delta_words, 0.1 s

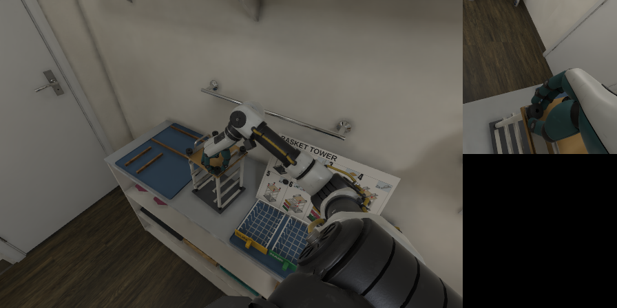R -48 530 495, 0 100 0, -99 0 -13, 20, tips 14 29 124, 24 64 125, 6 63 125, -10 40 66, -22 39 60. Base. Head -43 43. Camera 786, 0 68 73, 100 0 0

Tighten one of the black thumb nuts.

R near 1 cw 24 close 17t502514496i499494498m500495498r500500497l501500498 B500500500 E500499
